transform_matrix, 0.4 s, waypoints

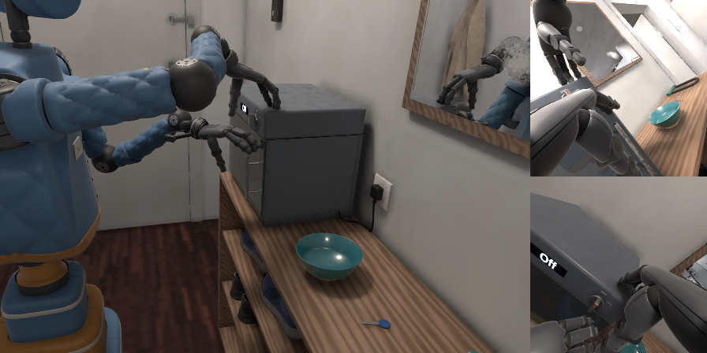R 573 34 1164, 16 2 -99, 98 7 16, 96, tips 17 -13 122, 29 104 124, 6 108 123, -18 107 121. L 534 45 1011, 48 -44 -76, -55 52 -65, 96, tips 17 13 122, 29 -106 123, 6 -107 124, -18 -105 122. Camera 261 -1031 1429, 29 87 -39, 95 -30 5
right matrix: -0.077 0.984 0.161 0.573 0.997 0.075 0.022 0.034 0.010 0.163 -0.987 1.164; gripper: 0.096; thumb: 0.017 -0.013 0.122; index: 0.029 0.104 0.124; middle: 0.006 0.108 0.123; ring: -0.018 0.107 0.121
left matrix: -0.679 -0.552 0.484 0.534 -0.734 0.518 -0.439 0.045 -0.009 -0.653 -0.757 1.011; gripper: 0.096; thumb: 0.017 0.013 0.122; index: 0.029 -0.106 0.123; middle: 0.006 -0.107 0.124; ring: -0.018 -0.105 0.122

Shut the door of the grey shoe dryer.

right matrix: -0.070 0.991 0.116 0.562 0.998 0.069 0.017 0.032 0.009 0.117 -0.993 1.178; gripper: 0.091; index: 0.029 0.106 0.124; middle: 0.006 0.084 0.125
left matrix: -0.674 -0.571 0.469 0.479 -0.739 0.515 -0.435 0.046 0.007 -0.640 -0.769 1.011; ring: -0.019 -0.116 0.119
